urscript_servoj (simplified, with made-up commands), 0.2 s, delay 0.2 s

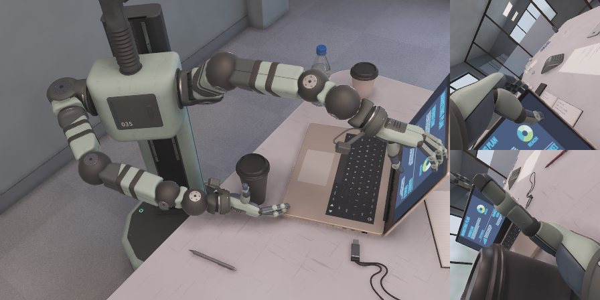R joints 79 -20 88 53 9 -19 15, 403 388 69, -60 79 15, 65 58 -48, 81, tips 102 1 27, 19 96 101, 3 98 104, -9 96 100. L joints 133 11 -70 61 -18 -21 45, 532 683 253, 21 38 -90, -37 -82 -44, 55, tips 13 -6 105, 18 -73 106, 4 -74 106, -11 -90 102. Torso joints 552. Camera 1186 380 956, -72 -9 -68, -2 99 -11
right: servoj([1.3784, -0.3572, 1.5296, 0.9232, 0.1524, -0.3393, 0.2705])
right: rq_move(0)
right: set_thumb([0.102, 0.001, 0.027])
right: set_index([0.019, 0.096, 0.101])
right: set_middle([0.003, 0.098, 0.104])
right: set_ring([-0.009, 0.096, 0.100])
left: servoj([2.3284, 0.1911, -1.2133, 1.0568, -0.3087, -0.3662, 0.7895])
left: rq_move(82)
left: set_thumb([0.013, -0.006, 0.105])
left: set_index([0.018, -0.073, 0.106])
left: set_middle([0.004, -0.074, 0.106])
left: set_ring([-0.011, -0.090, 0.102])
set_torso([0.552])

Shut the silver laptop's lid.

right: servoj([1.3761, -0.3524, 1.5252, 0.9193, 0.1742, -0.3390, 0.2844])
right: set_thumb([0.102, 0.000, 0.027])
right: set_middle([0.003, 0.099, 0.104])
right: set_ring([-0.020, 0.107, 0.094])
left: servoj([2.2847, 0.4379, -1.1784, 0.7149, -0.3366, -0.4643, 0.7270])
left: rq_move(79)
left: set_ring([-0.011, -0.090, 0.103])
